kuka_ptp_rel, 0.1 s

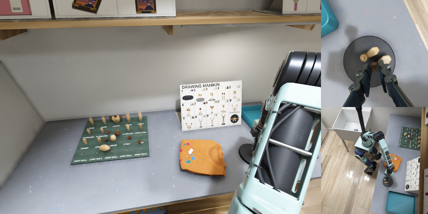R joints 27 41 -9 97 -5 36 61, 462 -341 855, 0 -18 -98, -100 2 0, 18. Torso joints 345. Base. Head 3 39. Camera 5 139 1492, 78 4 -63, 5 -100 0

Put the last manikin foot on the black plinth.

PTP_REL {A1 0.28, A2 -0.10, A3 0.37, A4 0.36, A5 0.12, A6 -0.83, A7 -0.46}
GRIP(0.0)
